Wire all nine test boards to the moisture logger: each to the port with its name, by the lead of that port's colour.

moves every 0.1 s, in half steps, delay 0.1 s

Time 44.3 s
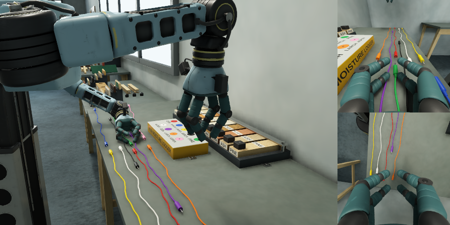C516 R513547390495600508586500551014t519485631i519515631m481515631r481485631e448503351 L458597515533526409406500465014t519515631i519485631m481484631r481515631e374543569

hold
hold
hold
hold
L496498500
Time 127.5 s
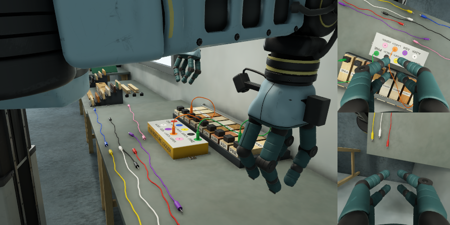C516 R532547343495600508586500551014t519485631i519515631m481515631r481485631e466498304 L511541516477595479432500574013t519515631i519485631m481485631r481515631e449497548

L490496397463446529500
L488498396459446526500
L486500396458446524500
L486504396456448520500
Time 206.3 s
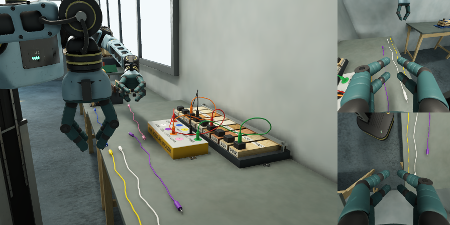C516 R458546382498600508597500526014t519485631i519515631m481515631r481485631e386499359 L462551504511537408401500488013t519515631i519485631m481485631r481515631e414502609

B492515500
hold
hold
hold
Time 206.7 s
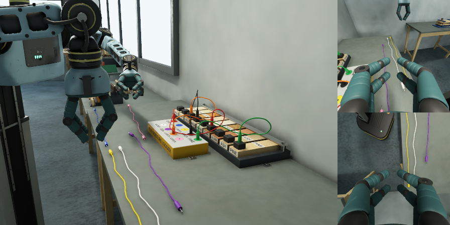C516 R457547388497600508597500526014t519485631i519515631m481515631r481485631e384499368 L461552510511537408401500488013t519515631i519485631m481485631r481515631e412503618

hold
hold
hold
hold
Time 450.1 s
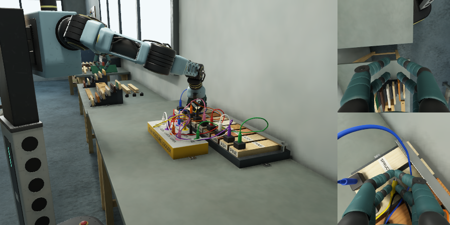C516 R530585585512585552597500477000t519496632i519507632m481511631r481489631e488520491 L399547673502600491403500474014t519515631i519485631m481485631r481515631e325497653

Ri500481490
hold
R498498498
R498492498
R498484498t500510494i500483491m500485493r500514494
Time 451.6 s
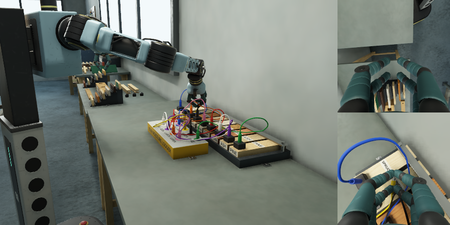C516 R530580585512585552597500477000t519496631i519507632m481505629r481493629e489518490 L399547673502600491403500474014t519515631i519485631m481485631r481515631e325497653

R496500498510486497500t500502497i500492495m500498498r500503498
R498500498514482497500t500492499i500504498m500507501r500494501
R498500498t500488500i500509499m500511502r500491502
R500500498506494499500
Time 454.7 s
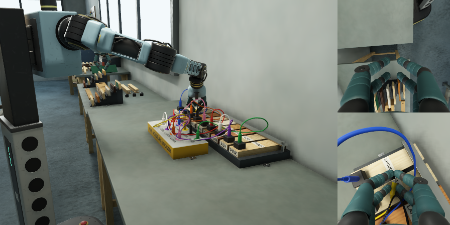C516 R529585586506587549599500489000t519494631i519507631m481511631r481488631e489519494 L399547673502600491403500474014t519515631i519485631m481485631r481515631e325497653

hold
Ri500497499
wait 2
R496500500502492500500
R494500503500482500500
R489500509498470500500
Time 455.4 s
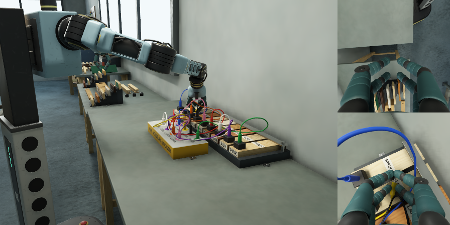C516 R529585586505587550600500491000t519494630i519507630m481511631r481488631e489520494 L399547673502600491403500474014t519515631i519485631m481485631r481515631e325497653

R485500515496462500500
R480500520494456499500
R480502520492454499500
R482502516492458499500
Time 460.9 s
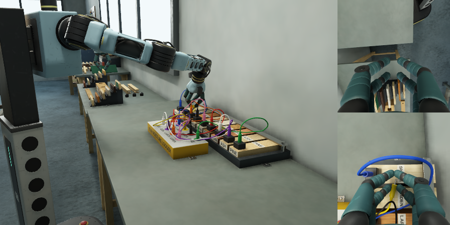C516 R524582591485590541594500534000t519495631i519508630m481513632r481488632e489519506 L399547673502600491403500474014t519515631i519485631m481485631r481515631e325497653

R498494498
R498482498
R498466498i500497499
R498450498e509474495
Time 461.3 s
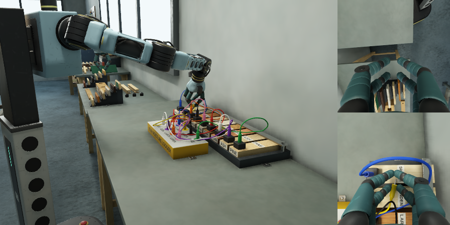C516 R524580591485590541594500534000t519495631i519508630m481513632r481488632e489519506 L399547673502600491403500474014t519515631i519485631m481485631r481515631e325497653

R498436498
R494424499
R478418500502496500500
R453414506504490502500
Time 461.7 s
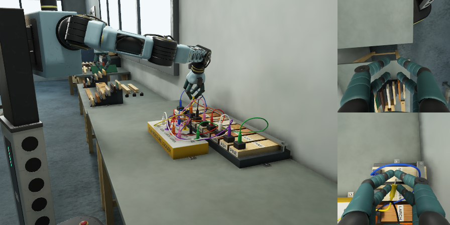C516 R524570591485590542594500534000t519495631i519508631m481513632r481488632e490514504 L399547673502600491403500474014t519515631i519485631m481485631r481515631e325497653

R421420509508484505500
R390430516510478505500
R366448517511476507500
R351464520511472507500e500500482
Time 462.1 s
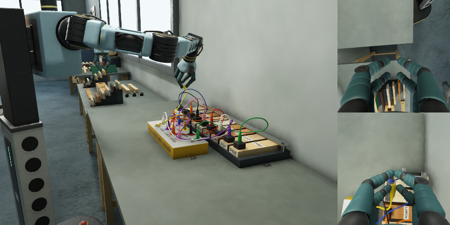C516 R510557593480588544591499542000t519495631i519508631m481513632r481488632e491511499 L399547673502600491403500474014t519515631i519485631m481485631r481515631e325497653

R345480520513470509500e499506490
R345492522513470511500
R345504522513468511500
R347516522513468511500
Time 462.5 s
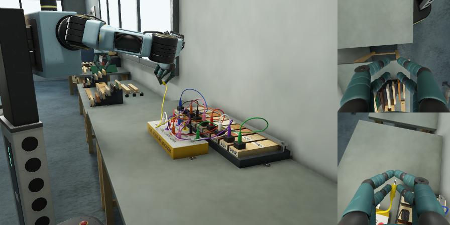C516 R484553597469583546582499557000t519495631i519508631m481513632r481488632e491511496 L399547673502600491403500474014t519515631i519485631m481485631r481515631e325497653

R352536518513468513500
R360558519513468513500
R376584516511470513500
R396608512511470513500e475562534
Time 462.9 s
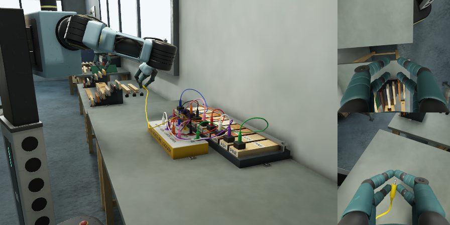C516 R459560601456578544570500571000t519495631i519508631m481513632r481488632e490517499 L399547673502600491403500474014t519515631i519485631m481485631r481515631e325497653

R423622509509474511500e471562529
R447624503509478511500e469560525
R470616499507482509500
R484604497505486507500
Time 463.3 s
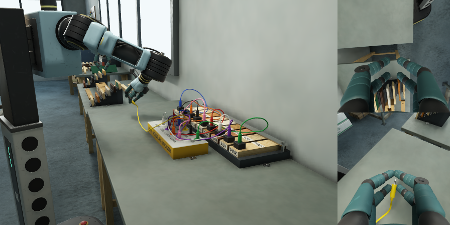C516 R446580603444572540559501581000t519495631i519508631m481513632r481488632e485528505 L399547673502600491403500474014t519515631i519485631m481485631r481515631e325497653

R494586497
R498566498
R500546498
R500530496
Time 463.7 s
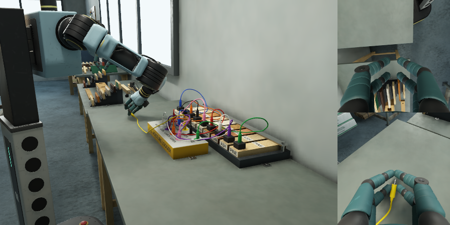C516 R445594603440570538555501584000t519495631i519508631m481513632r481488632e481535507 L399547673502600491403500474014t519515631i519485631m481485631r481515631e325497653

R498518496
hold
R500502498
hold
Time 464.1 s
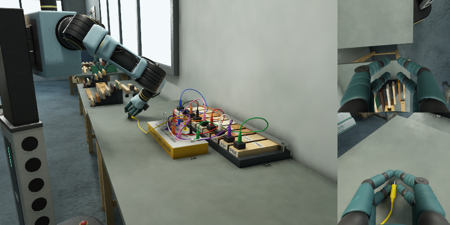C516 R445597603441571539555500584000t519495631i519508631m481512632r481488632e479537508 L399547673502600491403500474014t519515631i519485631m481485631r481515631e325497653

R500500498
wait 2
Rt500499500i500500499m500496498r500504498
Rt500493500i500505500m500500499r500500499
Rt500490500i500508500m500503499r500497499
Rr500496500
Rm500503500
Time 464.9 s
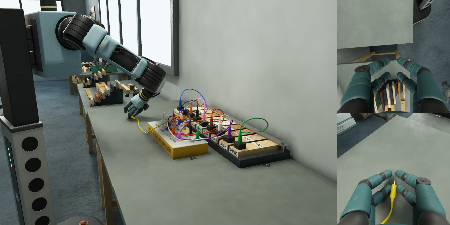C516 R445597603441571539555500584009t519487631i519512631m481514631r481487631e479537508 L399547673502600491403500474014t519515631i519485631m481485631r481515631e325497653

Rm500503500r500497500
Rm500501500r500497500
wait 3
R500492498r500501500
R500484496502500502500
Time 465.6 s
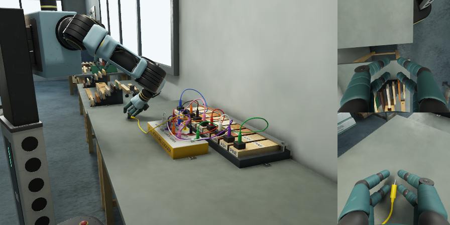C516 R445597603441571539555500584015t519484631i519516631m481516631r481483631e479537508 L399547673502600491403500474014t519515631i519485631m481485631r481515631e325497653

R505474490509506511500
R511470485518512520500
R516470481523516528500
R520476480525518531500
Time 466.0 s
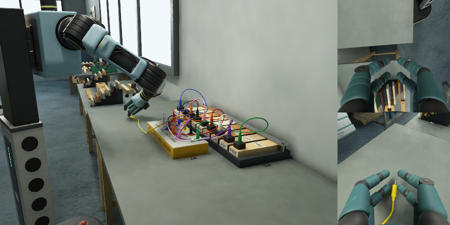C516 R446593602438564545558499581015t519484631i519516631m481516631r481484631e480537504 L399547673502600491403500474014t519515631i519485631m481485631r481515631e325497653

R520482478527518533500
R520488480527518533500
R518492480525518531500
R516498481524516526500
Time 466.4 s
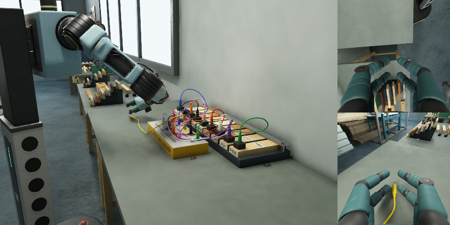C516 R450590599433544560567499575015t519484631i519516631m481516631r481484631e476542494 L399547673502600491403500474014t519515631i519485631m481485631r481515631e325497653

R511500485518514520500
R507500491511508513500
R503498494505504507500
hold
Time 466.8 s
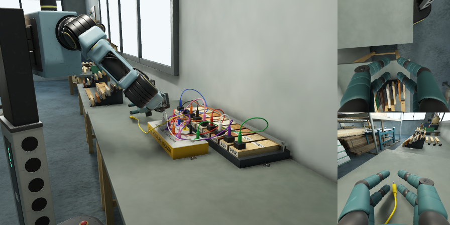C516 R452589597434530568572500570015t519484631i519516631m481516631r481484631e472546489 L399547673502600491403500474014t519515631i519485631m481485631r481515631e325497653

hold
hold
R500504500500498500500
R502510502498496500500
R502520502496492498500e507498529
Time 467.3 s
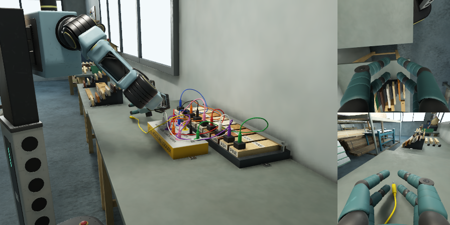C516 R452589597433529568572500570015t519484631i519516631m481516631r481484631e471547489 L399547673502600491403500474014t519515631i519485631m481485631r481515631e325497653

R500530502496488496500
R500532500496488496500
R498532500
R500524498
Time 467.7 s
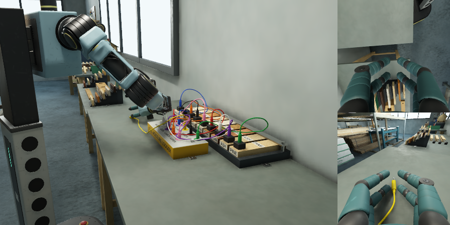C516 R452594598430532564567500574015t519484631i519516631m481516631r481484631e472547494 L399547673502600491403500474014t519515631i519485631m481485631r481515631e325497653

R500518498
R500510498
R500506498
hold
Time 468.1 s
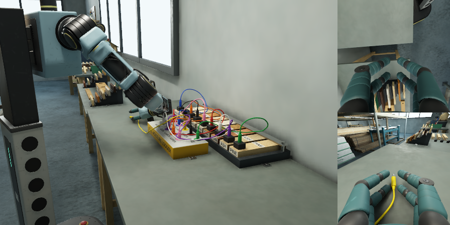C516 R452597598429532563567500575015t519484631i519516631m481516631r481484631e471548496 L399547673502600491403500474014t519515631i519485631m481485631r481515631e325497653

hold
Rm500493500r500508500
Rm500482495r500519494
Rm500482494
Rm500488496r500511496
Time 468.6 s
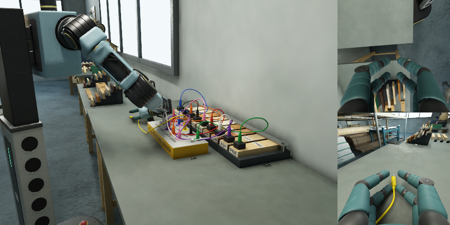C516 R452597598429532563567500575015t519484631i519516631m481510630r481491630e471548496 L399547673502600491403500474014t519515631i519485631m481485631r481515631e325497653

Rm498492497r498507497
Rm497493497r498507497
Rm497493498r498507497
Rm496494498r498507497
Rm496495498r498507497
Rm496496498r498506497
Rm495496499r499506498
Rm495497499r499505498
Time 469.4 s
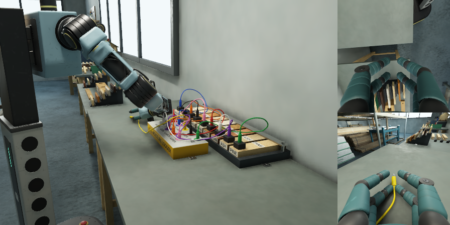C516 R452597598429532563567500575015t519484631i519516631m481510630r481492630e471548496 L399547673502600491403500474014t519515631i519485631m481485631r481515631e325497653

Rm495497499r499505498
Rm495498499r499504498
Rm500484492r500515492
Rm500483492r500520489
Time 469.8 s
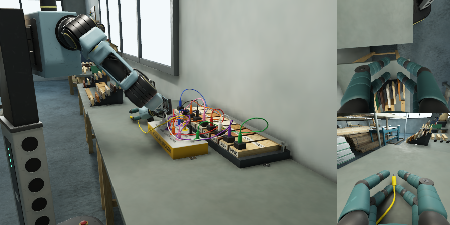C516 R452597598429532563567500575015t519484631i519516631m481510630r481492630e471548496 L399547673502600491403500474014t519515631i519485631m481485631r481515631e325497653

Rr500522487
hold
hold
Rr500521487
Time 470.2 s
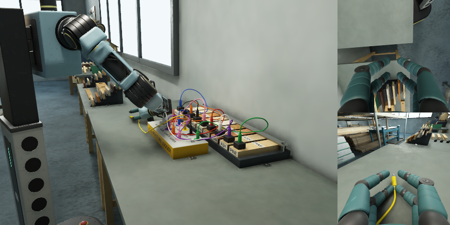C516 R452597598429532563567500575015t519484631i519516631m481510630r481493629e471548496 L399547673502600491403500474014t519515631i519485631m481485631r481515631e325497653

hold
hold
Rr500521487
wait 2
Rt500501500i500499500m500506501r500489502
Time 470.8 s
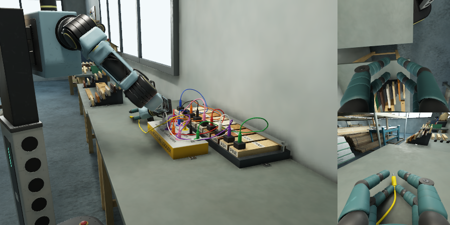C516 R452597598429532563567500575015t519484631i519516631m481510630r481494629e471548496 L399547673502600491403500474014t519515631i519485631m481485631r481515631e325497653

Rm500507501r500488502
R498500498m500508501r500487502
R500496498m500508501r500490502
R500494498m500507502r500492502
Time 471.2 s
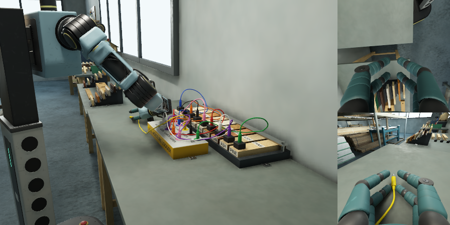C516 R452597598429532563567500575014t519485631i519515631m481512630r481486630e471548496 L399547673502600491403500474014t519515631i519485631m481485631r481515631e325497653

R502496500m500505501
R502500500m500500501r500503500
R500506498m500497499r500505499
R498506498r500506499
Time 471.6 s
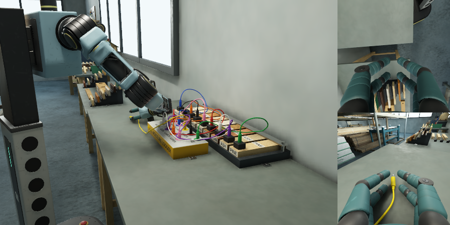C516 R452597598429532563567501575014t519485631i519515631m481519632r481479632e471548496 L399547673502600491403500474014t519515631i519485631m481485631r481515631e325497653

hold
Rm500496499r500504499
hold
R500504498m500495499r500504499
Rr500504499
Rm500492500r500507500
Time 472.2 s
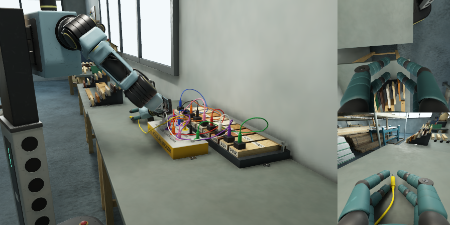C516 R452597598429532563567500575014t519485631i519515631m481517631r481483631e471548497 L399547673502600491403500474014t519515631i519485631m481485631r481515631e325497653

Rm500482494r500518494
Rr500516494
Rm500489495r500510496
Rm498494498r499505498
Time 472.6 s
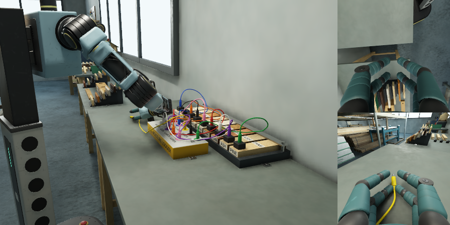C516 R452597598429532563567500575014t519485631i519515631m481510630r481492630e471548497 L399547673502600491403500474014t519515631i519485631m481485631r481515631e325497653

Rm497496498r499505498
Rm497496499r499505499
Rm496498499r499504498
Rm496498500r499503499
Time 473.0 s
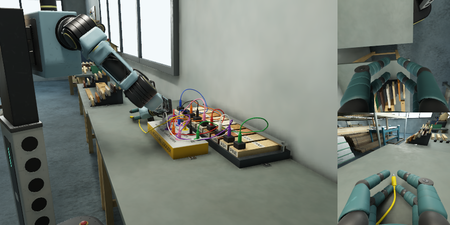C516 R452597598429532563567500575014t519485631i519515631m481511630r481492630e471548497 L399547673502600491403500474014t519515631i519485631m481485631r481515631e325497653

Rm496499500r499502499
Rm496500500r499501499
Rm496501500r499502499
Rm496502501r499502500
Rm496503501r499502500
Rm496504501r499502500
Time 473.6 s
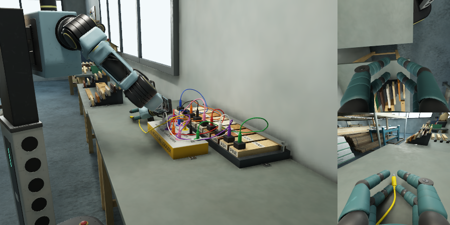C516 R452597598429532563567500575014t519485631i519515631m481511630r481492630e471548497 L399547673502600491403500474014t519515631i519485631m481485631r481515631e325497653

Rm500484492r500514492
Rm500482492
hold
Rm500484492r500512493
Rm500485493
